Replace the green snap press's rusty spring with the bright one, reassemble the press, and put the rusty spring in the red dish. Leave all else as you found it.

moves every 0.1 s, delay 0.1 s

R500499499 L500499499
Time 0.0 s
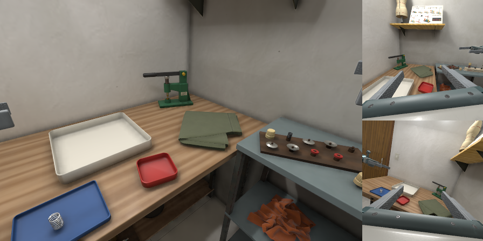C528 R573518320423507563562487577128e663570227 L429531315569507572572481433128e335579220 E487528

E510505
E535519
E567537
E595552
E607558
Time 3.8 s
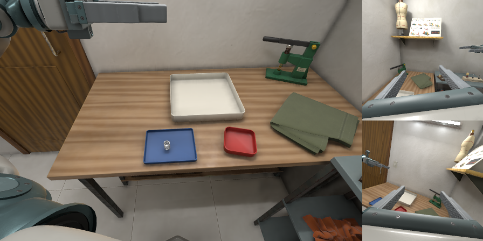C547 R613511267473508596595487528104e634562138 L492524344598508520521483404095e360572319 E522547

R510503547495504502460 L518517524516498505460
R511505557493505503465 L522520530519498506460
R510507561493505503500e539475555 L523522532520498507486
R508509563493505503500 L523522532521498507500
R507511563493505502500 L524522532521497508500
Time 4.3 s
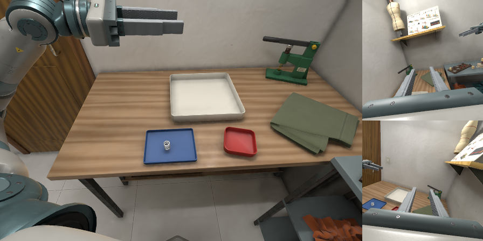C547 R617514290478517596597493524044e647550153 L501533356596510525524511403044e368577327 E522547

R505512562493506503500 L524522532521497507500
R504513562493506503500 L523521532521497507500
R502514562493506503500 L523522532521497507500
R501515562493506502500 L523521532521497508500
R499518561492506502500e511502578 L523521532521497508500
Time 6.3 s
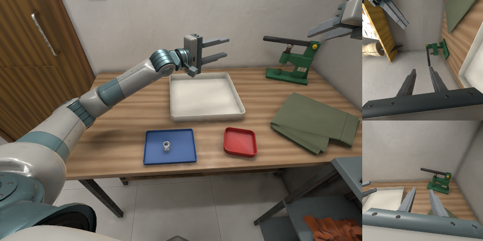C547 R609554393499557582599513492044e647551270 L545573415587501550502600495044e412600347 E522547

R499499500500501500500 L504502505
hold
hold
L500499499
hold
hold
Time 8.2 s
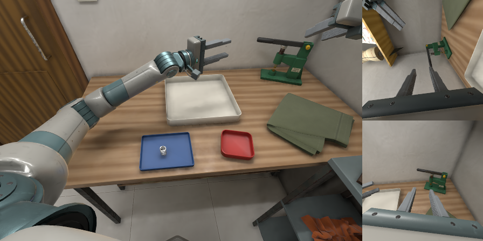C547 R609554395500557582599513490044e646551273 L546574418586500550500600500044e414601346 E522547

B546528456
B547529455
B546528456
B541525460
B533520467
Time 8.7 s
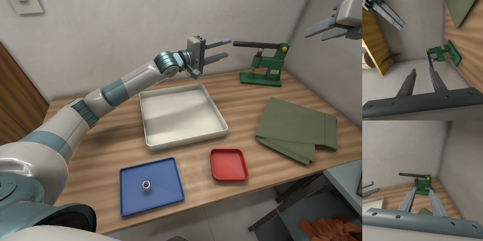C547 R608555394500558582599513490044e646551271 L546574417586500550500600500044e414601344 E522547

B523514477
B511507488
hold
hold
hold
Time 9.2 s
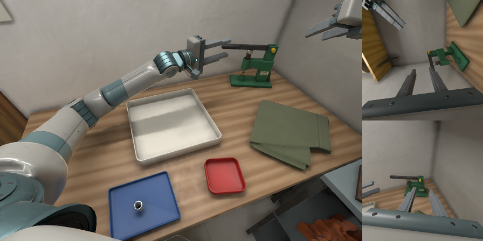C547 R608554394500558582599513491044e646551271 L546574416587500550500600500044e415601348 E522547

hold
hold
hold
hold
L499498498
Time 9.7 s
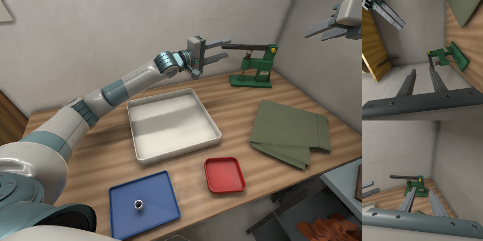C547 R608555394500558582599513491044e646551272 L546574417586500550500600500044e415601348 E522547

hold
hold
R498504505500500499496 L502502504
R497511512501500498500 L505506510
R494522524501500497500 L511513519
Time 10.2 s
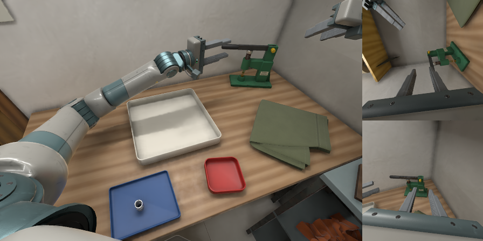C547 R608555396500558582599513491040e646551272 L547575418587500550500600500044e415601348 E522547

R493531535502500496500 L515518528
R491538543502500495500 L521521533
R492540547503500495500 L524521535
R493539548503500494500 L527518533
R494537547503500494500 L528513530500500501500
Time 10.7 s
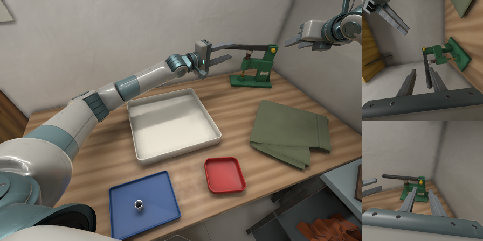C547 R605571413504555583599507491040e638558282 L555584432587500550501600500044e424597352 E522547

R495532541503500495500 L524508523
R497526534503500496500 L517503516
R499516521 L510501507
R500506511
R501500503501500499500
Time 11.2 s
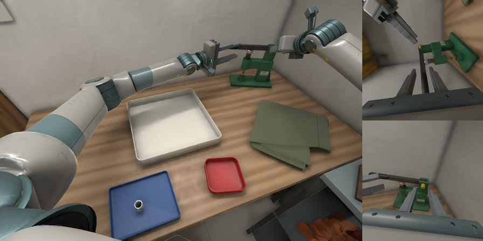C547 R603584429507552585600501492040e626565292 L564587440587500550500600500044e435587358 E522547

hold
hold
hold
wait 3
R500502502 L505499500
R501505508 L510499503
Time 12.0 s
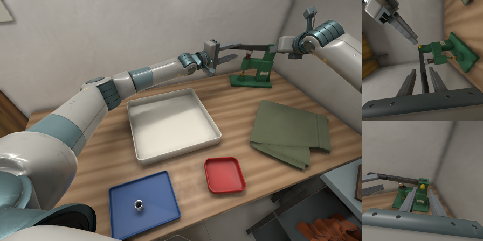C547 R604584430507552585600500492040e625565293 L564587441587500550500600500044e435587358 E522547

R501510514 L518499508500501500500
R502512518 L522500511
R502511516 L520498510
R501507512500500500500 L515499507
R500503506 L508498503500500500500
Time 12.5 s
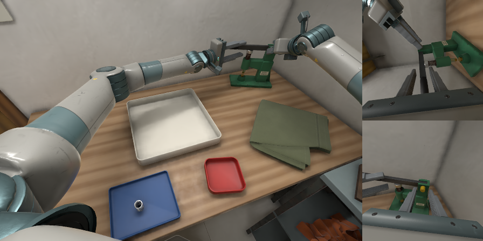C547 R604589437507552585600500492040e620566297 L572588445587500549500600500044e444579361 E522547

L504498500
R500499499
hold
hold
R500499499500500500460 L500500498500500500460
L500499498500500500460
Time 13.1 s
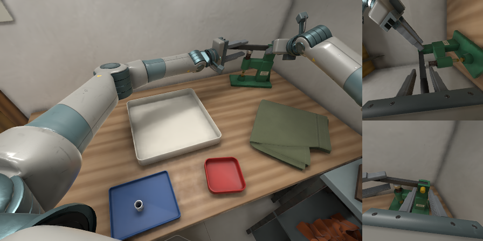C547 R604590439507552585600500492040e618566298 L574587446587500549500600500044e447577361 E522547

L500499497500500500467
R500498498 L500499497
R500498497
R500498496
R499498493
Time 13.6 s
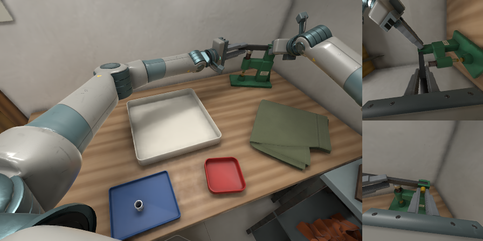C547 R604590439507552585600500492015e618566298 L574587446587500549500600500020e448577361 E522547

R499498489
R499498486
R499499486
R499499487
R499498490
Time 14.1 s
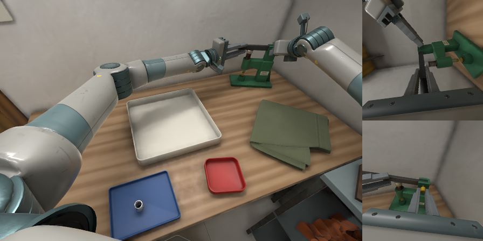C547 R604590435507552585600500492015e621567296 L574587446587500549500600500020e447576361 E522547

R499498493e502497499
hold
hold
hold
hold
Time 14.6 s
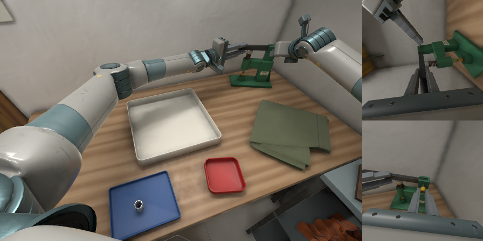C547 R604590433507552585600500492015e623567295 L574588446587500549500600500020e447577361 E522547

hold
hold
hold
R500498497500500500531
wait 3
R499498497 L500496498
R499496493 L500492498
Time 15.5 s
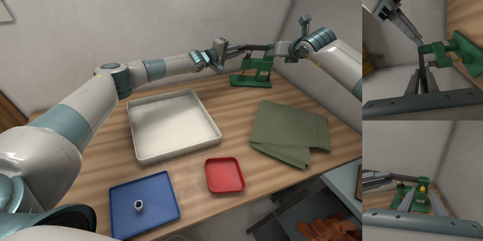C547 R604589433507552585600500492046e623567295 L574588446587500549500600500020e448577361 E522547

R499494489 L499483497
R499492487 L497471497
R499492488 L490463495498499499500
L480460492494499498500
R499497496 L468460488489499498500
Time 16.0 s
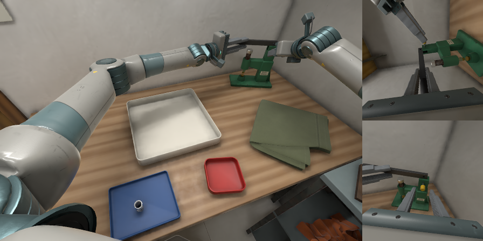C547 R603587429507552585600500492046e626567292 L573580446587502549499600499020e445573362 E522547

L459459484486499498500e456466501
L454459480484499499500e450457498
L453459478483499500500e451453495
L453460476483499500500
L454460474483499500500
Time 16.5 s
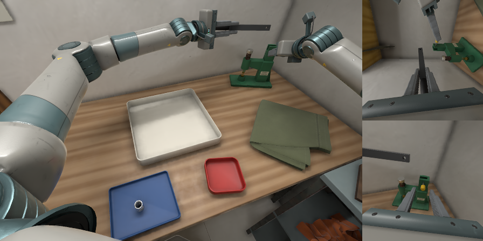C547 R603587429507552585600500492046e627566292 L555562440586512550499597477020e424559361 E522547

L454462472483499500500
L454462471482499499500
L456469467482499499500
L461477463482499499500e467481484
L474494463483499500500
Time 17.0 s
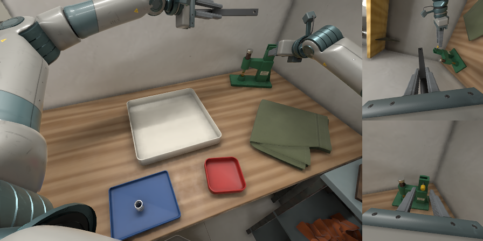C547 R603587429507552585600500492046e627566292 L534546428585527546499587451020e404544355 E522547

L491515466483499500500
L509535473483499500500
L523548482482498500500
L532553489482498500500
L536554493483499500500e533515516
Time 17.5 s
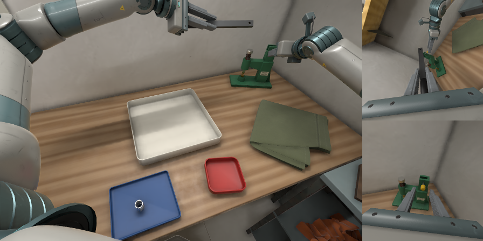C547 R604587429507552585600500492046e627567292 L531555415583539539500570429020e399543352 E522547

L537554495483499500500
R499497497 L537553497483499500500
R494493496 L537553498483498500500
R485488495 L536553499483498500500
R472486498500499500500 L536553499483498500500
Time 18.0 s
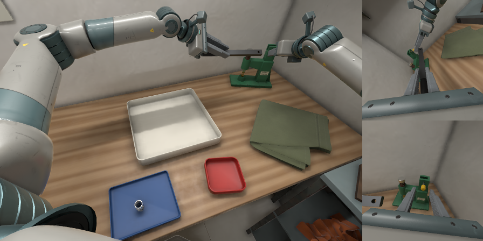C547 R603586428507552585600500492046e627566292 L547580413582550528501548412020e414550359 E522547

R458487505 L536552500483498500500
R452494514500498500500 L536553501483498499500
R455505523 L535553502483498499500
R467512525500498500500 L532553502484498500500
R480513521 L530552501484498500500
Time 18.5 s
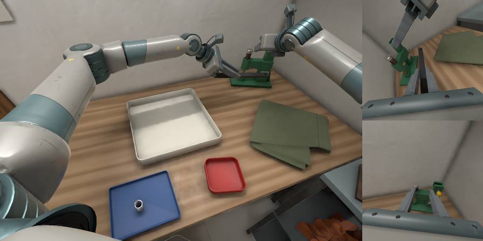C547 R586583433505553585600500494046e617565299 L564606414581557515503521402020e435565363 E522547

R491508513 L524545500487499500500
R497504505 L517534498490499499500
R499500500 L510520498494499499500
L504508499
hold
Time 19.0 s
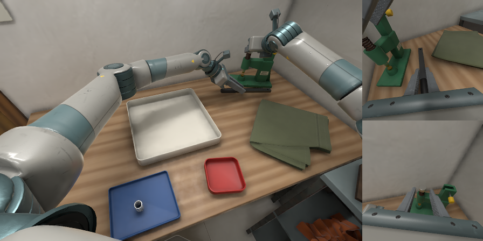C547 R580588439504553585600500495046e610566304 L574626415581559504505501400020e451577361 E522547

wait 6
L500498498
hold
hold
hold
R500501503 L500501498
R500505508 L500505499500499500500
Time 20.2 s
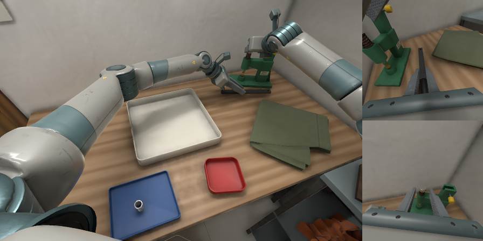C547 R581588439504553585600500495046e610566304 L574627415581559504505500400020e452578361 E522547

R500509515 L500509499
R501512519 L500511499
R501511518 L500509499
R501508513 L500505499500500499500
R500503507
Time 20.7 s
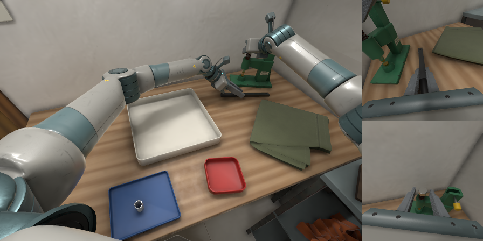C547 R581593447504553585600500495046e603566307 L575632415580559505506500400020e453580360 E522547

hold
R500499500
hold
hold
R500499498501500500460 L500500498500500500524
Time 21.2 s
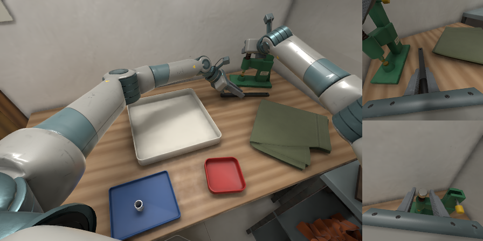C547 R581593449504553585600500495046e600566309 L575632415581559505506500400020e453581360 E522547

R500499498501500500460
R500499498500500500460
hold
R500498498500500500460
R500498498500500500490
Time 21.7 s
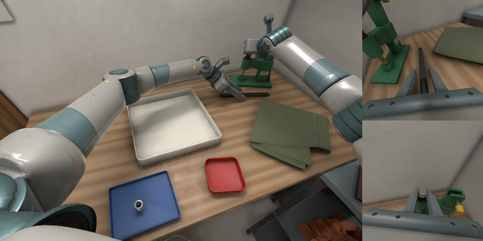C547 R581593449504552585600500495028e600566309 L575632415580559505506500400044e453581360 E522547

R500498498500500500490 L500497499
R500495498500500500490 L500492499
R500490498 L500485499500499500500
R500479498 L500471503500497500500e500479505
R499468498 L499459509500493499500e496472506
R500457497 L498447518501489498500
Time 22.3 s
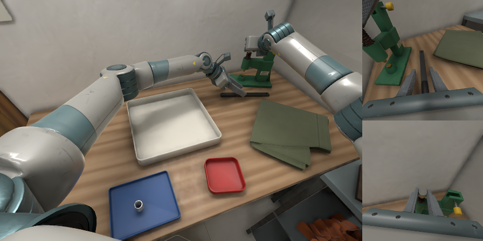C547 R581590449504553585600500495028e600565309 L575626416581559506508500400044e452578361 E522547

R500450497 L498444526501486498500
R500446497 L497443534501484498500
R502446495 L495444537501483498500
R509453486501500500500 L495448539501483497500
R517462476501499500500 L496453537501484497500
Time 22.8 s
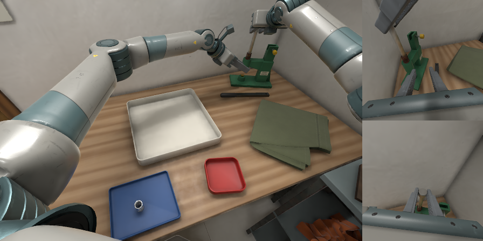C547 R581568448504553585600500495028e599553310 L573601430579556526531500405044e450560363 E522547

R527477463 L499465530501487498500
R535489455500498500500 L503477520501491499500
R541500451500498500500 L503489511
R542505453500497500500
R536507462e541512467
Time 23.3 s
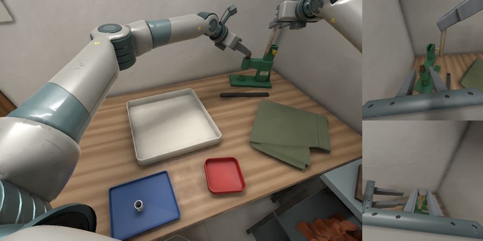C547 R595560431503552585600500497028e619551299 L573589442575554538545500411044e455551364 E522547

R527506472500498500500e529506475
R516504484e515504486
R507501492
hold
R500499498
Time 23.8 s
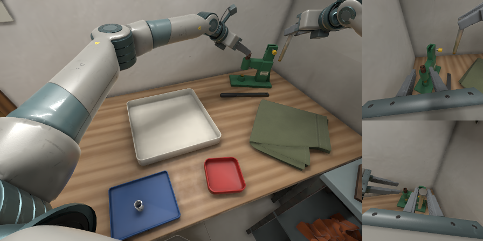C547 R605563422501552585600500499028e632554288 L573589442575554538545500411044e455551364 E522547

hold
hold
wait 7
L502502500
L507505502
L515510506
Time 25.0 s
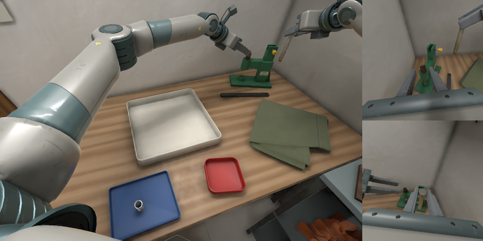C547 R605563422501552585600500499028e632555288 L574590443575554538545500411044e455551364 E522547

L520513508
R500498499 L519515508
L515511506500499499500
L508506504
L503502501
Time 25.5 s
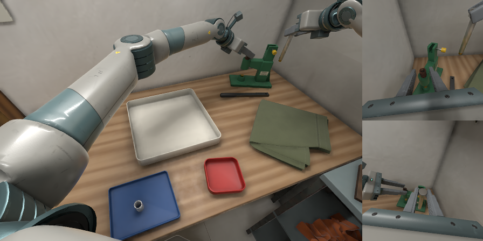C547 R605563422501552585600500499028e632555288 L581596447575554538545500411044e468557362 E522547

hold
hold
L499498498
L499498498500500500460
L499498498500500500460
L499498498500500500460
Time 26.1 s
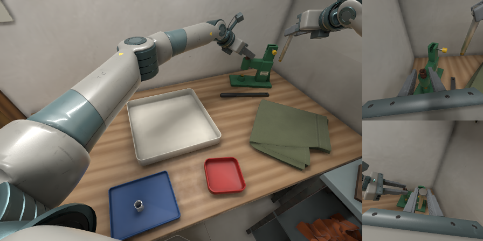C547 R605563422501552585600500499028e632555288 L582597447575554538546499411025e470558361 E522547

hold
hold
L499495497
L500491494
L503487485501499500500
L506487473
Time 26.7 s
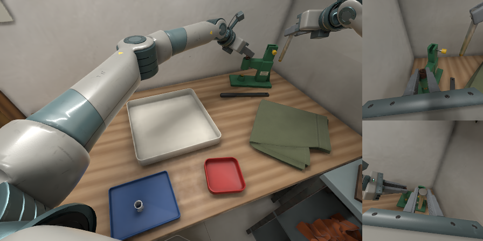C547 R605563422501552585600500499028e632555288 L583595446575554538546499411022e470557361 E522547

L510494460500498500500
L513503451500497500500
L515512446499497500500
L515517445499497500500
L515521445
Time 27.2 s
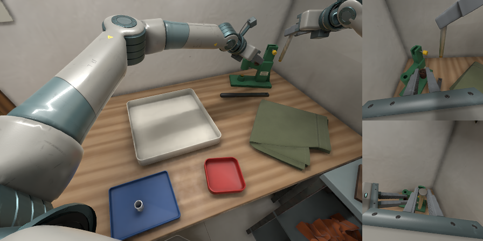C547 R605563422501552585600500499028e632555288 L589596428574553542549500413022e463546362 E522547

L515525444499497500500
L514526447499497500500
L513523454500497500500
L510517465500498499500e509521499
L506511478e508514498
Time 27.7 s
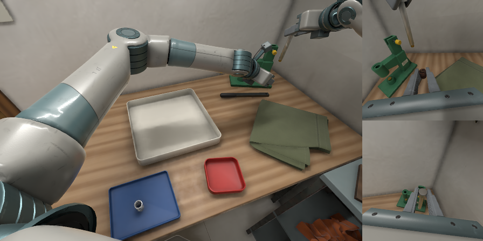C547 R605563422501552585600500499028e632554288 L595607405571554545553500415022e464553362 E522547

L502506489500499500500
hold
hold
hold
hold
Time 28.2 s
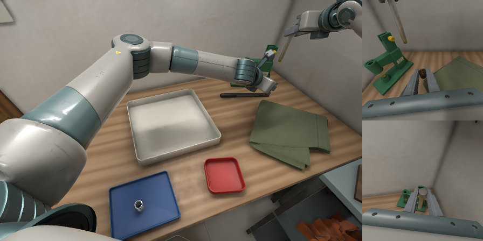C547 R605563422501552585600500499028e632555288 L597610401571554546554500416022e465557362 E522547

hold
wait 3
B498500501
B491500502
B482499504
B472498506
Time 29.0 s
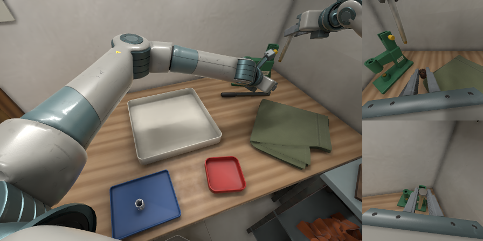C547 R605564422501552585600500499028e632555288 L596610401571554545554499416022e465556362 E522547

B464498509
B456498511
L499499499 B449497512
B443496513
B439496515
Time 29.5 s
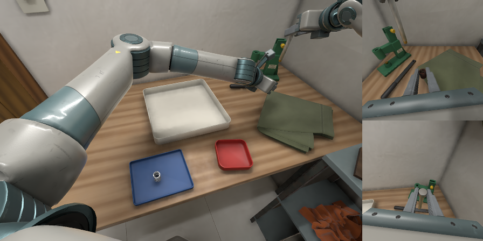C547 R605563421501552585600500499028e633555290 L596610401571554546554500416022e467556365 E522547

B435496516
B433496516
B432496516
B433496516
B434496516
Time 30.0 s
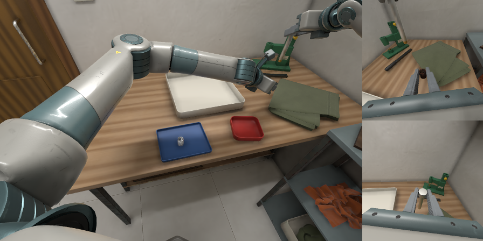C547 R605563422501552585600500499028e634555291 L597610401571554546554500416022e468557366 E522547

B438496515
B442496514
B448496513
B454497511
B462498509
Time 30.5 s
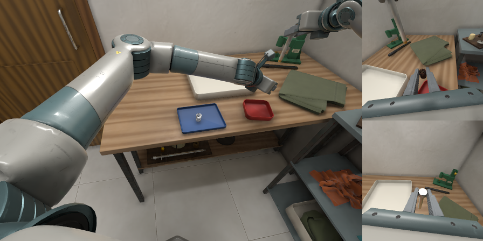C547 R605563422501552585600500499028e633555291 L597609402571554546554500416022e467557365 E522547

B470499507
B480499505
B489499503
hold
hold
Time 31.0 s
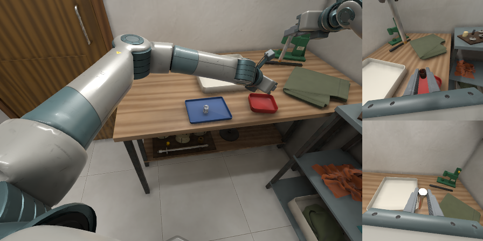C547 R605563422501552585600500499028e632555289 L597610402571554546554500416022e466557363 E522547

hold
hold
hold
hold
hold
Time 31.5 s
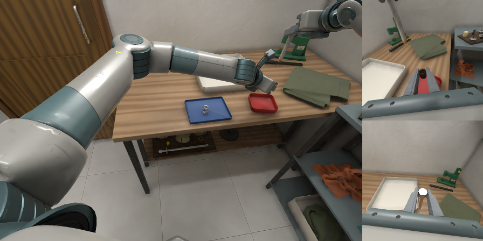C547 R605563422501552585600500499028e632555288 L597610401571554546554500416022e465557362 E522547

hold
L499503499
L498507498
L497515497
L496522496
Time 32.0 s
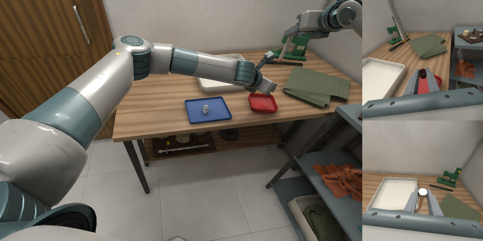C547 R605563422501552585600500499028e632555288 L596612401571554546554500416022e465558362 E522547

L496528495
L496530495e499525497
L496529496e501522497
L496526496e501519497
R499498498 L497520497
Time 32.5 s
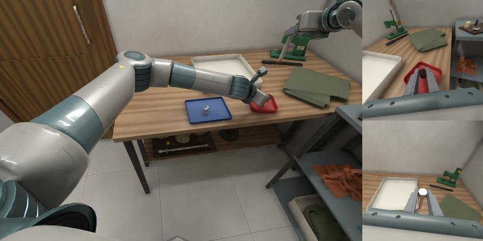C547 R605563422501552585600500499028e632555288 L595625400571554546554500416022e464568361 E522547

L498513498
hold
L499502498501500500518
hold
L499500499500500500500
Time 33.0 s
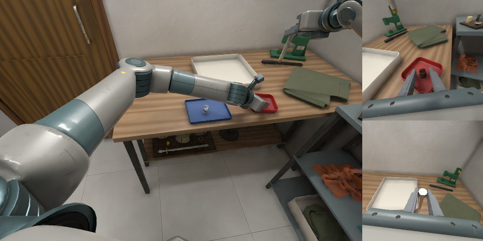C547 R605563422501552585600500499028e632555288 L594630399571553546554500416040e464572361 E522547

hold
L499498499500500500510
L497493497
L494487495
L485477492
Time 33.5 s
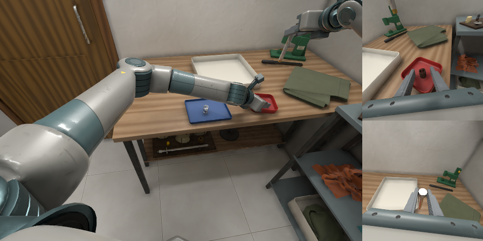C547 R605563422501552585600500499028e632555288 L594629399571553546554500416050e464572361 E522547

L475470489e476480506
L462469487e464477507
L452472484499500501500
L444479483
L439484484e443487500
